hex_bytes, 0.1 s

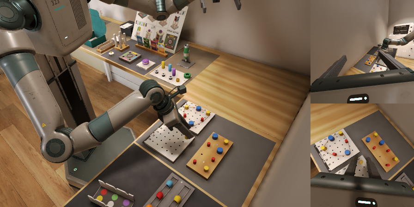R 89 660 551, 50 86 5, 11 0 -99, 36. L 257 315 923, -4 19 -98, -100 4 5, 128. Camera 719, -5 67 74, 100 7 0

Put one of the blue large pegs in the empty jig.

8EE83187A8077F87C6B8D800800801800800800000
